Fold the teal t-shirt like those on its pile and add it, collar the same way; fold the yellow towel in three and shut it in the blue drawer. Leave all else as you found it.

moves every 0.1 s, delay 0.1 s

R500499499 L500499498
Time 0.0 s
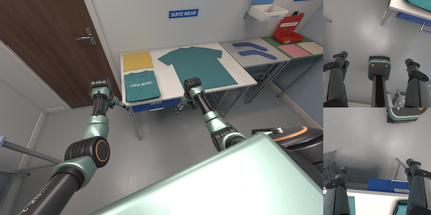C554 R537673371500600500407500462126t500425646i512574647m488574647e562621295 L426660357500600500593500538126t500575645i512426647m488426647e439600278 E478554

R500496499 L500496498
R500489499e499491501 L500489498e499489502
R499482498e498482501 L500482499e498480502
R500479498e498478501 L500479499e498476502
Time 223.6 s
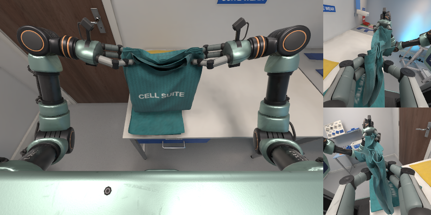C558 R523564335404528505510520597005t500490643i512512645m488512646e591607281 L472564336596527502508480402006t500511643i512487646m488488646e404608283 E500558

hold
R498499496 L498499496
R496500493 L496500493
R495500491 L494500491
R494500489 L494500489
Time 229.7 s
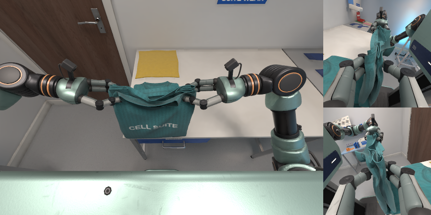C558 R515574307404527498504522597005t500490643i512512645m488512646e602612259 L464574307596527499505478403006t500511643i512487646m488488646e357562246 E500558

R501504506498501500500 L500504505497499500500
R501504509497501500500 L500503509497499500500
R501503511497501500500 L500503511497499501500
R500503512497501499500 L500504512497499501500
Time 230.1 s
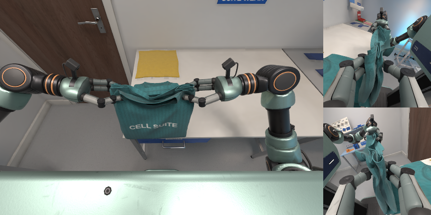C558 R515576310404527498505526596005t500490643i512512645m488512646e599614259 L464575310596527499506474404006t500511643i512487646m488488646e363581248 E500558

R500504512497501499500 L500505511497499501500
R500504510497501500500 L500504510497499500500
R500505510497502500500 L500504510497498501500
R501505510497502499500 L500505510497498501500
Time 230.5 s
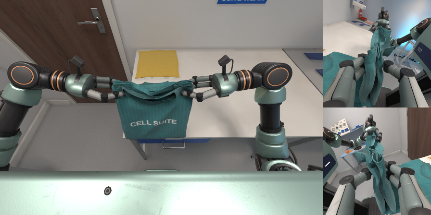C558 R515578316404528498507531595005t500490643i512512645m488512646e591617263 L464578316596528499508469405006t500511643i512487646m488488646e374598254 E500558

R501505510497502499500 L500505510497499501500
R500506510496502499500 L500505511496499501500
R500506511496502499500 L500505511496498501500
R501505511497501499500 L500506510497498501500
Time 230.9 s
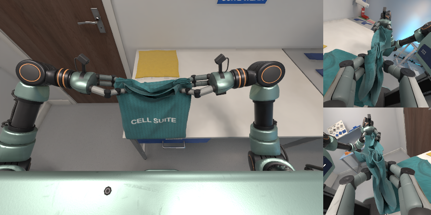C558 R515581320404529499510535593005t500490643i512512645m488512646e588618265 L464581321596529499510465407006t500511643i512487646m488488646e380604258 E500558

R500505509497501500500 L500506509497498501500
R500506508497502499500 L500505508497498501500
R500506508497502499500 L500505508497499501500
R501505509497501499500m500487494 L501505508497499501500
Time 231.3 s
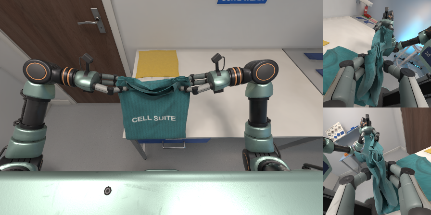C558 R515584325404530500512539591005t500490643i512512645m488512646e584619267 L464584325595530501513461409006t500511643i512487646m488488646e386608260 E500558

R501505508497501499500 L501506508497499501500
R500505507497501499500 L500506507497499501500
R500505507497501499500m500487495 L500505506497499501500
R500505506497501499500 L499504506497499501500
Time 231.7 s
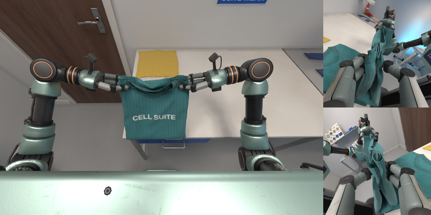C558 R515586329405531500514543589005t500490643i512512645m488512646e581619269 L464586329595531500514457411006t500511643i512487646m488488646e391611263 E500558

R500505505498501499500 L500504506497499501500
R501505505498501499500 L500505505498499501500
R501504505498501499500 L500504505498499500500
R500503504498501500500 L500503504498499500500
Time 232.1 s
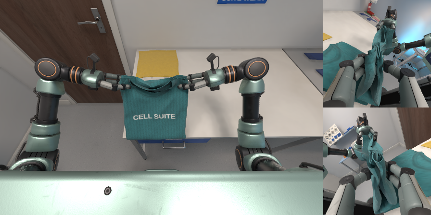C558 R515589332405532500515546587005t500490643i512512645m488512646e579620270 L464589332595532500516454413006t500511643i512487646m488488646e394612265 E500558

R500503504498501500500 L500503503498499501500
R500503503 L500503503
R500502502499500499500 L500502503499499501500
hold
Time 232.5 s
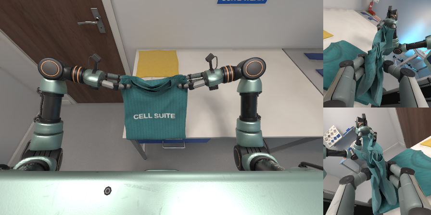C558 R515591334405532500516549586005t500490643i512512645m488512646e577620271 L464591334594533501518451414006t500511643i512487646m488488646e396613267 E500558

R501499500
R501499499
hold
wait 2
R500501501499501500500 L500501501499500500500
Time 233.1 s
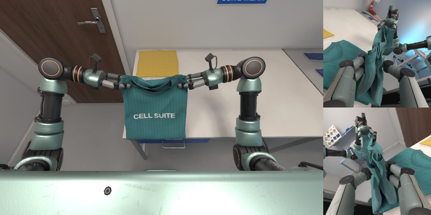C558 R515591334406533500517549586005t500490643i512512645m488512646e577620271 L464591334594533501518451414006t500511643i512487646m488488646e396613267 E500558

R500503503498501500500 L500503503497500500500
R500504505497501500500 L501504505497499500500
R500505506496501500500 L501505506497499500500
R500506507496501500500 L500506507496499500500
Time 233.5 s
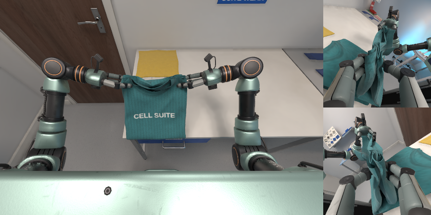C558 R515593336406533500518552584005t500490643i512512645m488512646e576620272 L464593336594533500518448416006t500511643i512487646m488488646e398614268 E500558

R500506508496501499500 L500507508496499501500
R500507509496501499500 L500507508495498501500
R501508509495502499500 L500507509495498501500
R501509509494502499500 L500509510495498501500
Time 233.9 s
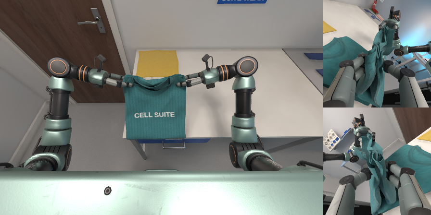C558 R515596340406533499519557580005t500490643i512512645m488512646e574619273 L464596340594534500520443421006t500511643i512487646m488488646e402615270 E500558

R500509510494502499500 L501510510494498501500
R500509511494502499500 L500510511494498501500
R500510512494502499500 L500510512494498501500
R500511512494502499500 L500510511493498501500
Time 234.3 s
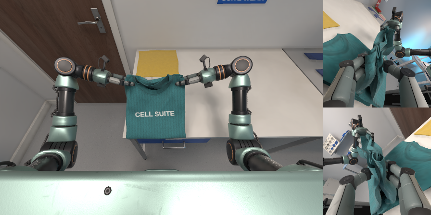C558 R515601346406535498523565573005t500490643i512512645m488512646e571618277 L464601346594535499523436427006t500511643i512487646m488488646e407615274 E500558

R500511511494502499500 L500511511493498501500
R500511511493503498500 L500512511493498501500
R500512512493503498500 L500512512493498502500
R500512512493502498500 L500511512493497502500
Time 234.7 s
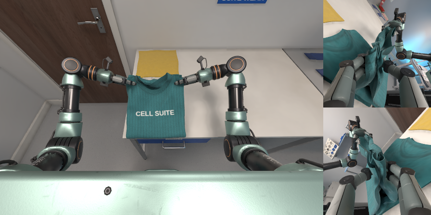C558 R515606351407536498526570566005t500490643i512512645m488512646e569617279 L464606350593536498526429434006t500511643i512487646m488488646e410615277 E500558

R500512512492502498500 L500512512492497502500
R500512511492503498500 L500513511492498502500
R500513511492503498500 L500512511492498502500
R500513512492503498500 L500513511492497502500
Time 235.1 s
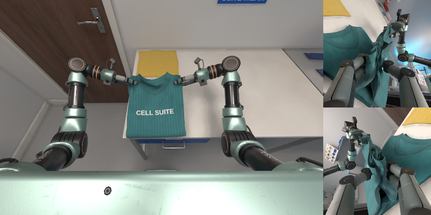C558 R515612356408538497530577556005t500490643i512512645m488512646e567616282 L464612356592538497530423444006t500511643i512487646m488488646e413614281 E500558

R500513512492503498500 L500513512492497502500
R500512511493502498500 L500512511492497502500
R500512510492502498500 L500511511493497502500
R500512510492503498500 L500512510492497502500
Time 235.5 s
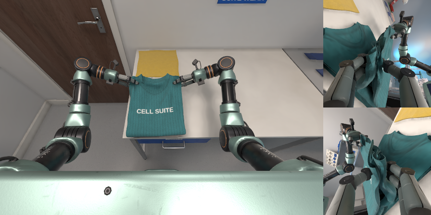C558 R515619362409540495534583544005t500490643i512512645m488512646e565612287 L464619362592540495534417456006t500511643i512487646m488488646e417611286 E500558

R500512510492503498500 L500511510492497502500
R500511510492503498500 L500511510491497502500
R500510509492503498500 L500511510492497502500
R500510509492503498500 L500511509492497502500
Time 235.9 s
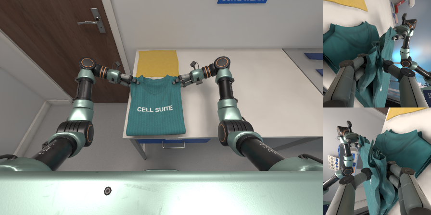C558 R515624367409542493538587532005t500490643i512512645m488512646e563609291 L464624366591542494538413469006t500511643i512487646m488488646e419608291 E500558

R500510508492503498500 L500509508493497502500
R500509508493503498500 L500509508493497502500
R500509507493503498500 L500509507493497502500
R500509506493503498500 L500509506493498502500
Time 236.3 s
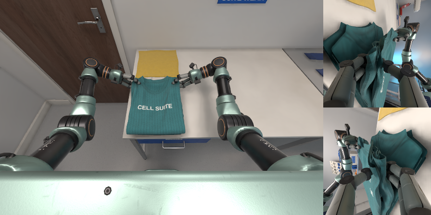C558 R515628370410543492540589522005t500490643i512512645m488512646e563606294 L464628370590543493541411478006t500511643i512487646m488488646e420605294 E500558

R500509505494502498500 L500509505494498502500
R500507505495502498500 L500508505494498502500
R500507504495502499500 L500506504495498501500
R501507503496502499500 L500506503496498501500
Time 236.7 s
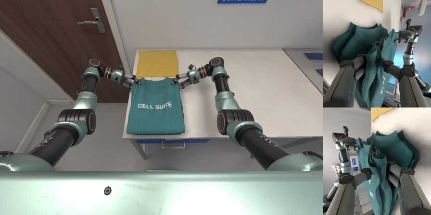C558 R514632373411544491543589512005t500490643i512512645m488512646e562602298 L464633373589544491543411488006t500511643i512487646m488488646e422601298 E500558

R501505503496502499500 L500506503496498501500
R500504502496502499500 L501505502496498501500
R500504501497502499500 L501503501497498501500
Ri500488495 L500503500498499501500i500513495
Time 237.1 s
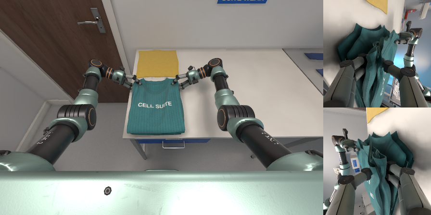C558 R515635375411545491544589505004t500490643i512512645m488512646e562599301 L464635375589545491544411495006t500511643i512488646m488488646e423598301 E500558

hold
Ri500488495
L500500499
Rt500514494
R499498500 L501498499
R498496500 L502496499t500487494i500511495m500511495
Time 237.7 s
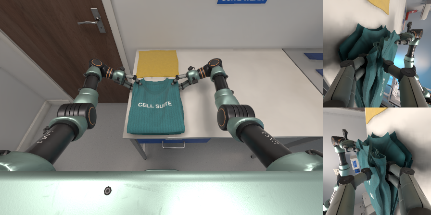C558 R515636375411545491545589505004t500490643i512512646m488512646e561599301 L464636375589545491545411496006t500511643i512488646m488488646e423597302 E500558

R498495500t500509496i500491497m500490496 L502494499t500490496i500509497m500509497
R499494499t500499500i500499499m500498499 L501493499t500491497m500508497
R499494498t500493502i500503500m500504500 L501494499t500494498i500506498m500505498
R499495498t500491502i500505500m500506500 L501495499t500502500i500499499m500499499
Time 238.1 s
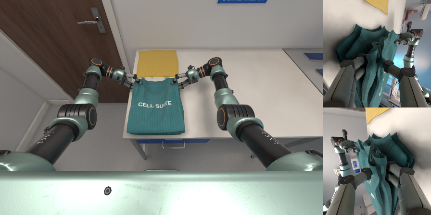C558 R514634375411545491545589505006t500490643i512513646m488512646e561599301 L464634375589545491545411496007t500511644i512487646m488488646e423597301 E500558

R499495499t500490502i500507501m500507501 L501495499t500508501i500494500m500494500
Rm500506501 L501495499
R500496499t500495500i500505500m500505500 Lt500511501i500491501m500491501
Rt500497500i500504500 L500497498t500507501i500494501m500494501
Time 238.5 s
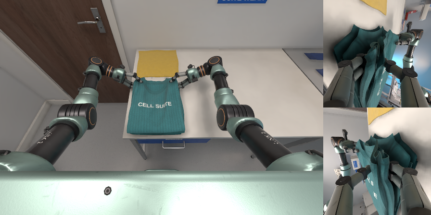C558 R514633375411545491545589505023t500479646i512519647m488519647e561599301 L465633375589545491545411496018t500518645i512483646m488483646e423597301 E500558

R501498498t500498500i500503500m500503500 Li500495500m500495500
R502498498t500498500i500502500m500502500 L498498498
R505499498 L495499498
R508499499i500502500m500501500 L493499498m500499500
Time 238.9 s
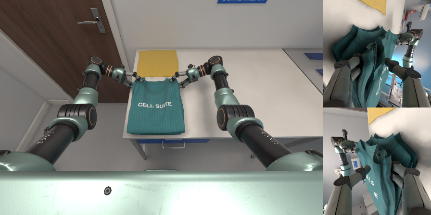C558 R514632375411545491545589505030t500476646i512523647m488523647e562599301 L464632375589545491545411496031t500525646i512476647m488477646e423597301 E500558

R510499499t500499500i500501500 L491499499
R511498499t500499500i500501500m500501500 L489499499t500501499i500499500m500499500
R511498498 L489498498
R511498498 L490498498t500501500
